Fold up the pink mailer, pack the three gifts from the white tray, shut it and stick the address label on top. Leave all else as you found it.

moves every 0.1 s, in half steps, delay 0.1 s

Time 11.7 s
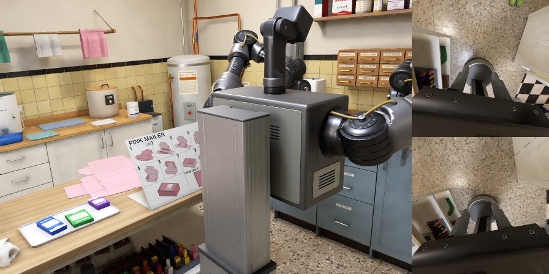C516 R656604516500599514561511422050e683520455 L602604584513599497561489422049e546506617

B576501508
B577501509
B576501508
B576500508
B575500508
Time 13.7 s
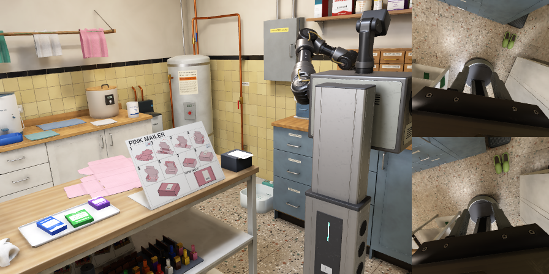C516 R750604614499599513569510428050e782520554 L689604676513599498569489429049e630506701

B524500503
B520500502
B515500502
B510500502
B505500501
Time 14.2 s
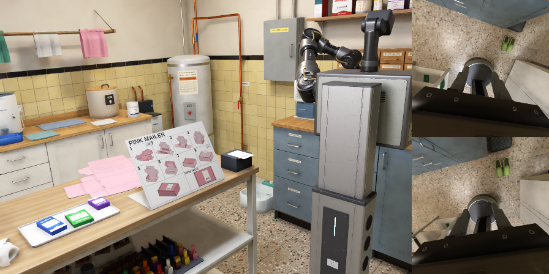C516 R758604623499599513570510429050e791520564 L696604685513599498570489429049e637506710

B503500502
B505500506
B510500513
B516500521
B522501529
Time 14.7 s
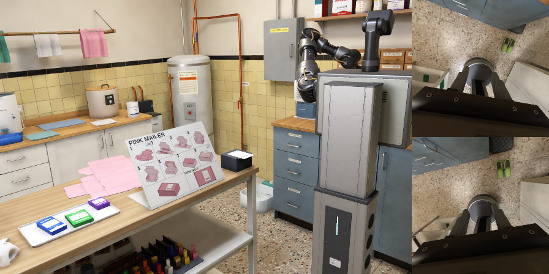C516 R759604627499599514572511431050e794520569 L696604688514599499572489431049e637506712

B527501535
L499502504 B531501540
R499500501 B536502546
B542502554
B546503558
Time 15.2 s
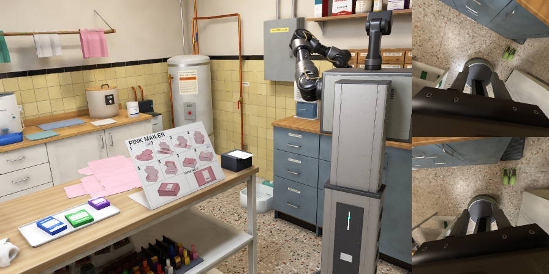C516 R760604660496599513582511444050e805520610 L688604708514599502583489445049e625506722

R499502507 L500502506 B549503563
R499502504500498500500 B553504569
L496500502 B556504571
R497498500 B559504576
B561504577
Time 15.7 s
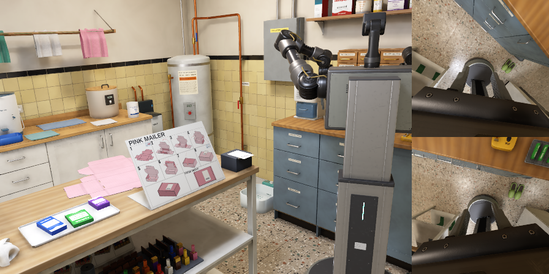C516 R752604708493599512594511468050e809520671 L670604736513599505594489468049e606506733

B564505582
B564505583
B566506585
L496500499 B566506585
B566506584
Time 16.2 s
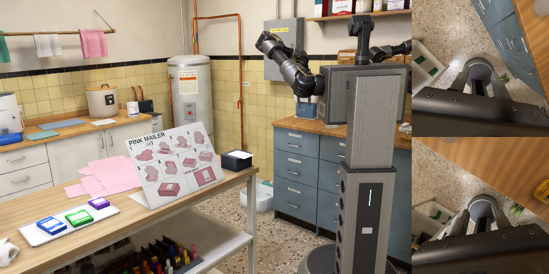C516 R727604762489599509599511499050e792520744 L639604762511599508599489499049e579506739

B565506583
B564505581
B563505579
B562505579
B558505575
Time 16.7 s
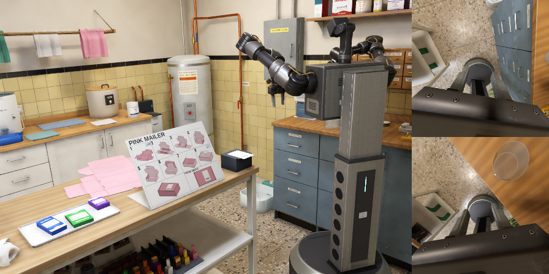C516 R687604804487599505595511529050e754520806 L603604778508599511595489529049e553506737

B556505572
B552504566
R501498496 B548504560
L503498497 B545503556
B540503549
